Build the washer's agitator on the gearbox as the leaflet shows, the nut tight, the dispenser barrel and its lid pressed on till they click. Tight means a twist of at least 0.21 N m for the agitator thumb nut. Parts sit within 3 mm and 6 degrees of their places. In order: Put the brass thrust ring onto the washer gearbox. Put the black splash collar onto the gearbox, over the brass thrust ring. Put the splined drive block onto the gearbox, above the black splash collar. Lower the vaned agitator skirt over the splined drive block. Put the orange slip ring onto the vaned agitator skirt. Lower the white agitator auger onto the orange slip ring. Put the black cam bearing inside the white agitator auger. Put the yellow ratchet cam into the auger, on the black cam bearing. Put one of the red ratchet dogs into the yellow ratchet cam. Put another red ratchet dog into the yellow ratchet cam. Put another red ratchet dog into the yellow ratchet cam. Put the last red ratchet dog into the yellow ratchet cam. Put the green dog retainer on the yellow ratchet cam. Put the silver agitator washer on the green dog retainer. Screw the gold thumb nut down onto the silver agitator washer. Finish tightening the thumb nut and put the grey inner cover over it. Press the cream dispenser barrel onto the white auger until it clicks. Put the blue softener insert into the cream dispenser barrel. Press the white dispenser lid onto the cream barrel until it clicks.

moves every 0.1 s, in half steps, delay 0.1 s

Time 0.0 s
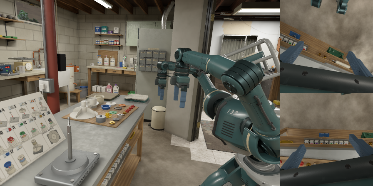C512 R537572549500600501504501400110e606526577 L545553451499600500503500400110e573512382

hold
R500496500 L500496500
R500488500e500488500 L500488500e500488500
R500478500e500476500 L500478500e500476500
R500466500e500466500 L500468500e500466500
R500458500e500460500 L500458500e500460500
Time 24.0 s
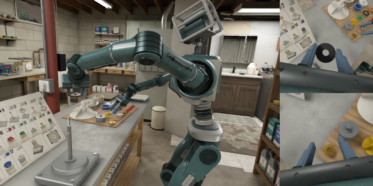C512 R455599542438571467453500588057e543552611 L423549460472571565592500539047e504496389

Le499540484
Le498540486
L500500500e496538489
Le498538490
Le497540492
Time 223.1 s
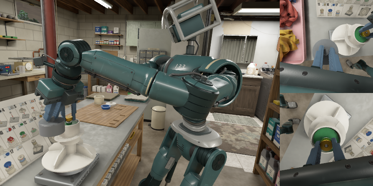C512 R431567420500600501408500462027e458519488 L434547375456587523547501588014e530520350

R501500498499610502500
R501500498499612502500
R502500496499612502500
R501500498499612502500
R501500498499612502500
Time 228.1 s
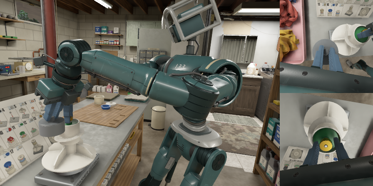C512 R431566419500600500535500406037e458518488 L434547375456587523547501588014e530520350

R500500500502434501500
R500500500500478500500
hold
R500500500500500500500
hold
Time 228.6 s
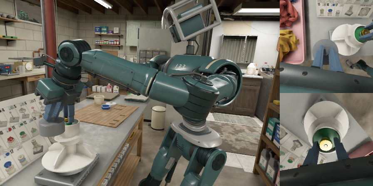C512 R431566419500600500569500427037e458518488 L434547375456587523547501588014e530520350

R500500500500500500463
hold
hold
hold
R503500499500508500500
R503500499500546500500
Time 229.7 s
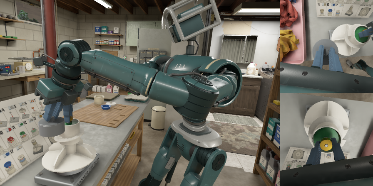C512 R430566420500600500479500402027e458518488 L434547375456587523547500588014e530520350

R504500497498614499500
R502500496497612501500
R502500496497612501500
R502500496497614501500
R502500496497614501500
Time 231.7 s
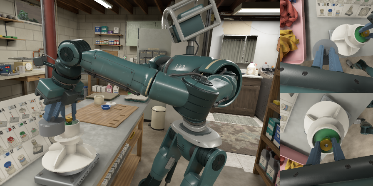C512 R431567419500600500593500536027e458520488 L434547375456587523547501588014e530521351

R501500498500564500500
R501500498500524500500
hold
hold
R503500499500498500510
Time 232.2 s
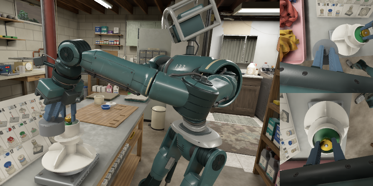C512 R431567419500600500600500497027e458520488 L434547375456587523547501588014e530521350

hold
hold
hold
R497500501500492500500
R498500499500454500500
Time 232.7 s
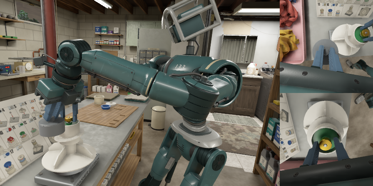C512 R431567419500600500600500498037e458520488 L434547375456587523547501588014e530521350

R500500500500412500500
R500500500500392500500
R500500500500388500500
R500500500500388500500
R500500500500388500500
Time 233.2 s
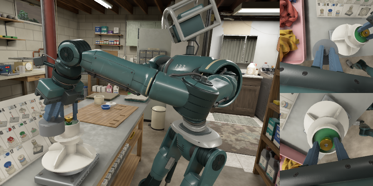C512 R431567419500600500558500582037e458519488 L434547375456587523547501588014e530521350

R500500500499388502500
R500500500499388502500
R500500500502390501500
R500500500502388501500
R500500500500388500500
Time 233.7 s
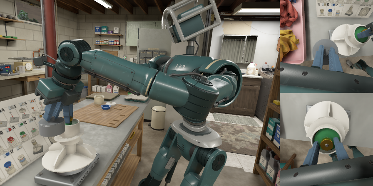C512 R431567419500600500457500590037e458519488 L434547375456587523547500588014e530521350

R499498502500388500500
R500498500502388501500
R500500500502388501500
R500500500501388498500
R500500500501390498500
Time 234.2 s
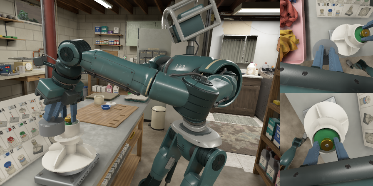C512 R431567419500600500402500518037e458519488 L434547375456587523547500588014e530521350

R500500500500388500500
R500500500500388500500
R500500500500388500500
R500500500500388500500
R500500500500388500500
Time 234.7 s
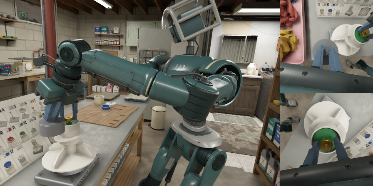C512 R431567419500600500436500423037e458518488 L434547375456587523547501588014e530521350

R500498500500388500500
R500498500502390501500
R500500500502388501500
R500500500500388500500
R500500500500396500500
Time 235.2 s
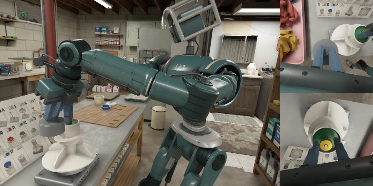C512 R431566419500600500536500407037e458518488 L434547375456587523547501588014e530521350

R500500500500436500500
R500500500500478500500
R500500500500496500500
hold
hold
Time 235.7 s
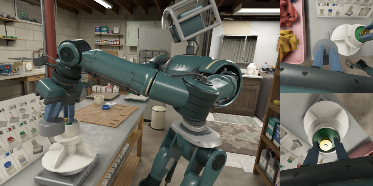C512 R431566419500600500569500427037e458518489 L434547375456587523547501588014e530521350

hold
hold
hold
R499500502
hold
hold
hold
R500500500500500500463
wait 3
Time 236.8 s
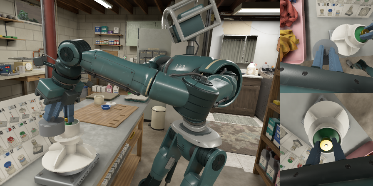C512 R431566420500600500569500427027e458518489 L434547375456587523547501588014e530521350

R500498500500526500500
R500500500500570500500
R500500500500600500500
R500500500500610500500
R500500500498612499500
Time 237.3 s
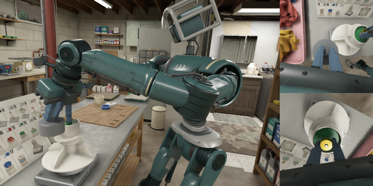C512 R431567420500600500520500402027e458518488 L434547375456587523547501588014e530521350

R500500500498612499500
R500500500498612499500
R501500498497612501500
R501500498497612501500
R500500500497612501500
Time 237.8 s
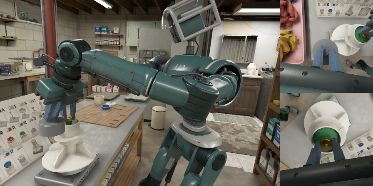C512 R431567419500600501425501434027e458518488 L434547375456587523547500588014e530521350

R500500500497612501500
R500500500499612502500
R500500500499610502500e499510502
R500500500499612502500
R500500500499612502500
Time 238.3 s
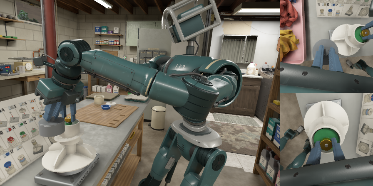C512 R431567419501600500406501533027e458520488 L434547375456587523547500588014e530520350

R500500500499612502500
R500500500499612502500
R500500500499612502500
R500500500499612502500
R500500500500612500500
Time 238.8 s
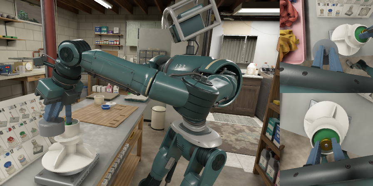C512 R431567420500600500483500598027e458520489 L434547375456587523547500588014e530521350

R501500498500612500500
R501500498500612500500
R501500498500612500500
R500500500500612500500
R500500500500612500500
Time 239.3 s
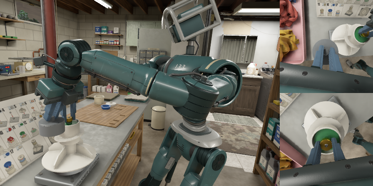C512 R431567420500600500577500564027e458520488 L434547375456587523547501588014e530520350

R501500498500612500500
R501500498499586502500
R501500498499542502500
hold
hold
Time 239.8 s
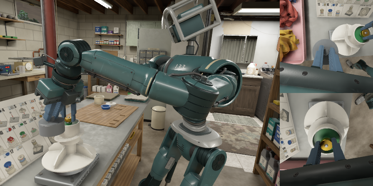C512 R431567420500600500600500497027e458520488 L434547375456587523547501588014e530520350

R501500498500498500510
hold
R500500500499500502500
hold
R499500502500492500500
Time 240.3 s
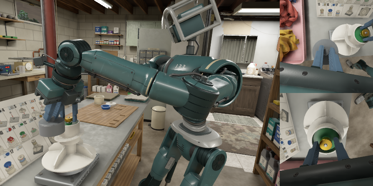C512 R431567419500600500600500497037e458520488 L434547375456587523547501588014e530520350

R499500502500452500500
R500500500500412500500
R500498500500394500500
R500498500502388501500
R500500500502388501500
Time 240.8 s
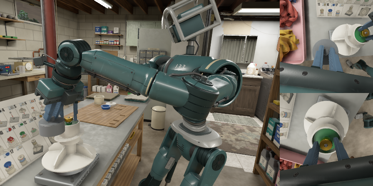C512 R431567419500600500581500559037e458520489 L434547375456587523547501588014e530520350

R500500500500388500500
R498500499500388500500
R498500499500388500500
R500500500500388500500
R500500500500388500500
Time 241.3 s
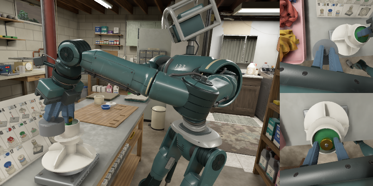C512 R431567419500600500477500597037e458519489 L434547375456587523547500588014e530520350

R500500500500388500500
R500500500502390501500
R500500500502388501500
R500500500500388500500
R500500500500388500500
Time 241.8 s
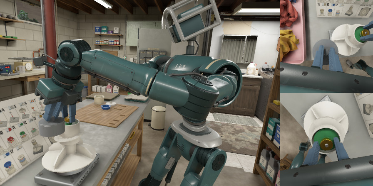C512 R431567419500600500407500538037e458519488 L434547375456587523547501588014e530520350

R500500500500388500500
R500500500500390500500
R500500500500390500500
R500500500502388501500
R500498500502388501500
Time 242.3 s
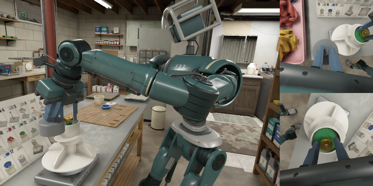C512 R431567419500600500421500438037e458519489 L434547375456587523547501588014e530520350

R500498500501388498500
R500500500501388498500
R500500500500388500500
R502500501502388501500
R500500500502388501500
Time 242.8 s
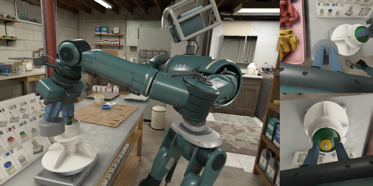C512 R431566419500600500516500401037e458518488 L434547375456587523547500588014e530520350

R500500500500396500500
R500500500500436500500
R500500500500478500500
hold
R500500500500500500500
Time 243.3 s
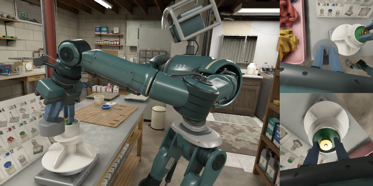C512 R431566419500600500569500428037e458518488 L434547375456587523547501588014e530520350

R500500500500500500463
hold
hold
hold
R500500500500508500500
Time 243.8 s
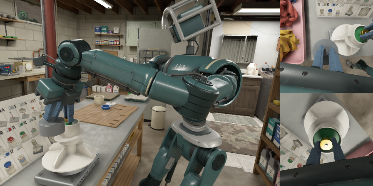C512 R431566419500600500569500428027e458518489 L434547375456587523547501588014e530520350

R500500500500546500500
R500500500500586500500
R500500500498604499500
R501500498498608499500
R501500498497608501500
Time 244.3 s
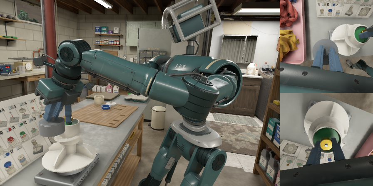C512 R431566420500600500512500401027e458518488 L434547375456587523547500588014e530520350

R501500498497608501500
R501500498497608501500
R501500498497608501500
R501500498497610501500
R501500498497610501500
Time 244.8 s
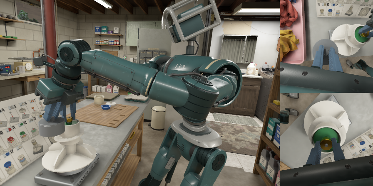C512 R431567420500600501421501438027e458518488 L434547375456587523547500588014e530520350

R501500498497608501500
R501500498499608502500
R501500498499608502500
R501500498499608502500
R501502498499608502500e499512502
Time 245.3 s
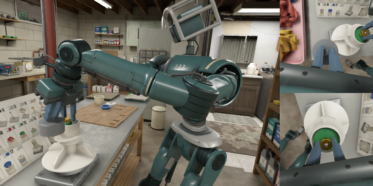C512 R431567420501600500410501545027e458518488 L434547375456587523547501588014e530520350

R501502498499608502500
R501502498499610502500
R501502498499610502500
R500502500499608502500
R500502500499608502500
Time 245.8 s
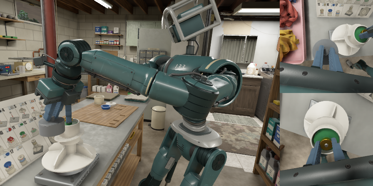C512 R431567420500600500491500600027e458520489 L434547375456587523547501588014e530520350

R500502500500610500500
R501502498500602500500
R501502498500566500500
hold
hold
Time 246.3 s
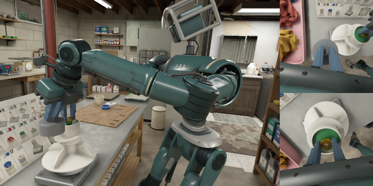C512 R431567419500600500556500583027e458520488 L434547375456587523547501588014e530520350

hold
R500498500
R500494500500502500515
hold
R500494500
R500498500
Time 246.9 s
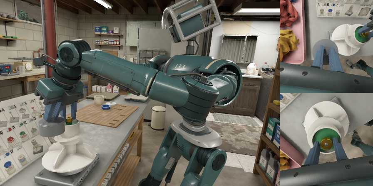C512 R431566419500600500557500582041e458520488 L434547375456587523547500588014e530520350

R500496500
R500478500
R498458504 L502500505
R489446523503496504500 L505500527
R475446552505492509540 L511502552
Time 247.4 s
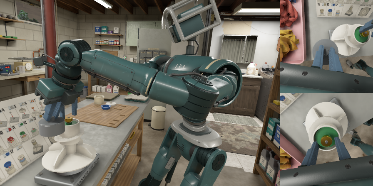C512 R430560420499600500557500582042e458515489 L435547376455587523547500588014e530521350

R459466585509488513540 L515502583
R445488609512484517540 L517500606
R442498616513482520540 L520500614
R441498618512482521540 L520502610
R443498613510484520534 L518502587
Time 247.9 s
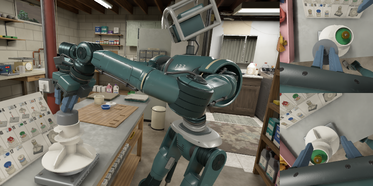C512 R417553446483598508545500589079e453512513 L439547402455587523547501589014e526520354

R447500605508484520500 L511500559
R456500586508486515500 L506500529
R469498560506492512500 L502500510
R484498528504496506500
R497500507
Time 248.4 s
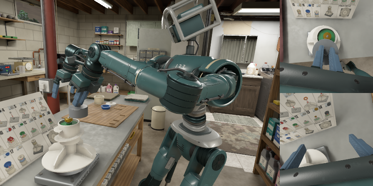C512 R405553469468594512534500594109e453513530 L441547413455587523547500588014e523520356

R500500500
hold
hold
L500500500
L499500502
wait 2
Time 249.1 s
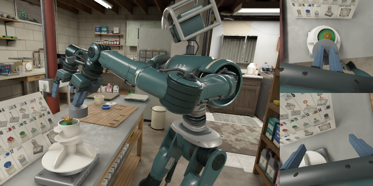C512 R405553469468594512534500594109e453513530 L441547413455587523547500588014e523520356

hold
L482500509
L464502520
L455504525
L455504525
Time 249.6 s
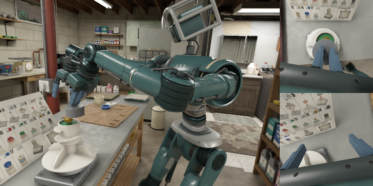C512 R405553469468594512534500594109e453513530 L434548417456587523547500588014e518519361

L464504518500500500500
L476508513
L488512506
L497516501
L502524501
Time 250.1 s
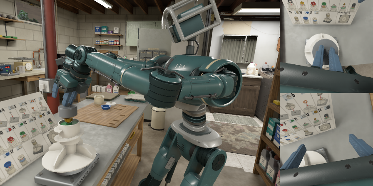C512 R405553469468594512534500594109e453513530 L429550419456587523547500588014e514520366

L502530501
L500532500
L500530500
L500528500
L500522500
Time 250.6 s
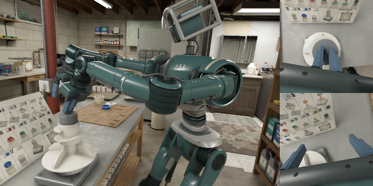C512 R405553469468594512534500594109e453513530 L429559420456587523547500588014e514524365

L500512500
hold
hold
L500504500
L500502500501500498523
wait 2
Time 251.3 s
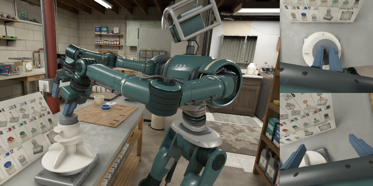C512 R405553469468594512534500594109e453513530 L429560420456587523547500588023e515525365

hold
hold
hold
L500496500
L500480500
L500464500500498500540
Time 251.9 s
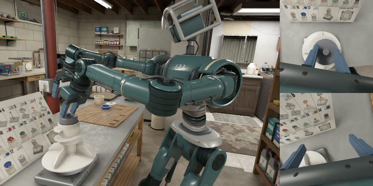C512 R405553469468594512534500594109e453513530 L429559420456587524547499588037e514524365

L498462499499486502540
L497468496499474502540
L499480497500470500540
L499492497500472500540
L499500497500482500540
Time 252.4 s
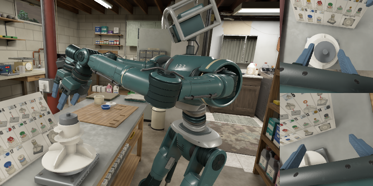C512 R405553469468594512534500594109e453513530 L428551419452587515530500596069e513519366

hold
hold
hold
hold
hold
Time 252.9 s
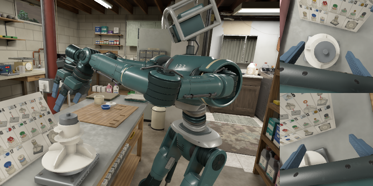C512 R405553469468594512534500594109e453513530 L428551419452587513524500597104e513519367

B500498497
B500495493
B499491488
B499487483
B498484479
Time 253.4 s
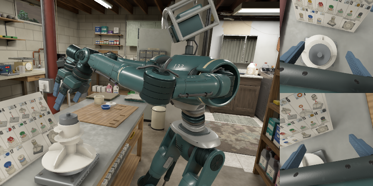C512 R404553478468594513537500593109e454513537 L426551427452587514528500596104e509519372

B498481475
B498478470
B498475466
B497473463
B497470459
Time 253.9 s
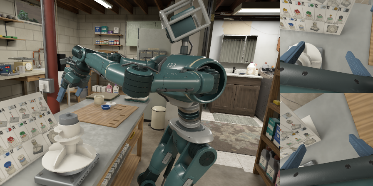C512 R403553509470594517548500588109e459513562 L418551456454587520539500592104e494519391

B496468456
B496466454
B496465452
B496464451
B496463449
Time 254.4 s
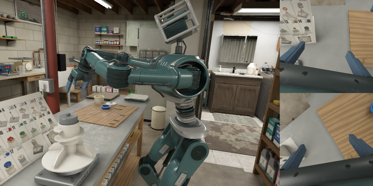C512 R407553555473594522563500578109e472513597 L412551500458587528555500584104e476519423

B495462448
B495462448
B495462448
B496462448
B496463450
